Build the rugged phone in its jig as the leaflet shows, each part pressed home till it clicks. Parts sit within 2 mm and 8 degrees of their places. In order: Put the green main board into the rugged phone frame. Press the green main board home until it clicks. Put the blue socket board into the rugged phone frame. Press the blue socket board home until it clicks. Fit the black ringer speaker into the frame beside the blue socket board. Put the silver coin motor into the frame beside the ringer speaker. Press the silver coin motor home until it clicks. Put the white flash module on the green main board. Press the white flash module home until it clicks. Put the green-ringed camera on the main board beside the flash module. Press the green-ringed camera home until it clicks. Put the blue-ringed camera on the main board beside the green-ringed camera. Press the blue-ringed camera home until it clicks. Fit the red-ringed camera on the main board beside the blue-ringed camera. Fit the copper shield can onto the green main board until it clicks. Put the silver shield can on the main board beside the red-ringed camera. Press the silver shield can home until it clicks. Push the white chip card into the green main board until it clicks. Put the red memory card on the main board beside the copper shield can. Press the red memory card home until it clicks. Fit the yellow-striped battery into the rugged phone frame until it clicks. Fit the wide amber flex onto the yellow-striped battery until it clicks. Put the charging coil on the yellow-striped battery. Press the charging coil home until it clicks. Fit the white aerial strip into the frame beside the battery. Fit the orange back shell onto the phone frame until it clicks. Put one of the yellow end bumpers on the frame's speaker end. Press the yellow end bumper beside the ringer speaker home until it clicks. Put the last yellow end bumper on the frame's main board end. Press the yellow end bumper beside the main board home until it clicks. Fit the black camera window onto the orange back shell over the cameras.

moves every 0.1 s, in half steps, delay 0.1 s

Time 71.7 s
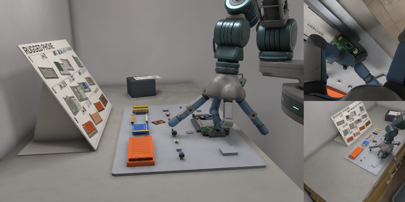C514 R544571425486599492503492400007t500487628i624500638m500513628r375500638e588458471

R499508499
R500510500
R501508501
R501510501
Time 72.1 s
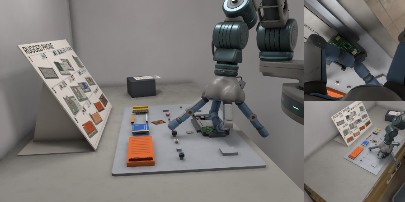C514 R544572424487599489504490401007t500487627i624500638m500513628r375500638e587459471

R501512499
R501514499
R501514499t500498504
hold
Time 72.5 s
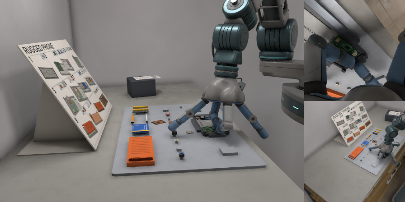C514 R544573424486599489504490401005t500489624i624500638m500513628r375500638e587459470

Rt500497506
Rt500496507
Rt500495508
hold
Rt500494509
R501506499t500494509
R501494499500502500500t500494509
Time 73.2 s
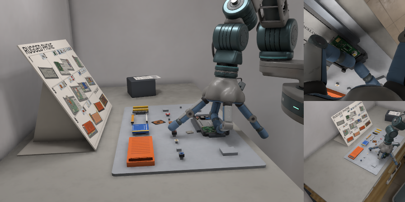C514 R544573424486599490504490401005t500489625i624500638m500513628r375500638e587459470

R501486499t500494508
R501484501
R500478503
R499472501t500502497
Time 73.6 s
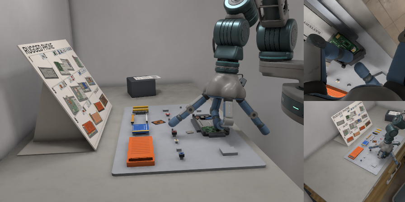C514 R544570424486599490503490401011t500483634i624500638m500513628r375500638e588458471

R500468500t500504495
R500464500t500504495
R494466492500498500500t500502497
R480474480500494497500t500501498
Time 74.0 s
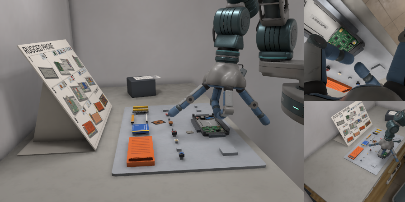C514 R544563424486598490503490401007t500486629i624500638m500513628r375500638e590455474

R462480458502488494500
R441482434508482491500
R425486415509476490500
R419492407509474490500e417554413
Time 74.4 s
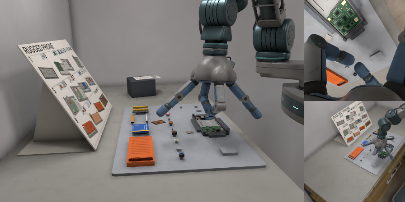C514 R535558413492599492513493401007t500487627i624500638m500513628r375500638e583458468

R419500410509474492500
R422506413509474492500
R433512425508478494500
R451514446505486497500
